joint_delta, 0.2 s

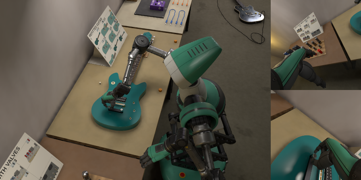R joints 127 26 -110 104 71 -85 105, 566 -65 80, 0 -1 -100, 89 -45 1, 10, tips 14 30 123, 15 65 125, 7 45 63, -10 43 56, -22 42 51. L joints 1 70 72 128 92 -113 20, 337 415 259, 0 0 -100, -100 0 0, 96, tips 15 12 123, 21 -106 124, 4 -106 125, -13 -107 122, -28 -104 102. Torso joints 145. Base. Camera 439 1023 1400, -3 -68 -74, -100 7 -3

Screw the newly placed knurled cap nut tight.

R496611501563469692204501t500500500i500500500m500499504r500498503l500499501 L500501499500499501500500 B500500500
